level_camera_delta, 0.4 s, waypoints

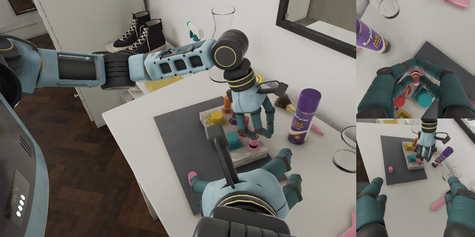R 60 321 199, 17 66 73, 95 -32 6, 112, tips 19 -66 131, 19 66 131, -19 66 131, -19 -66 131. L 158 473 432, 35 91 -23, -56 0 -83, 0, tips 19 8 130, 19 -5 130, -19 -13 131, -19 15 131. Camera 572, -7 69 72, 99 10 0

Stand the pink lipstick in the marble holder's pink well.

R500500500500500500500 L501508499499500501501t500498500i500504498m500506497r500494498
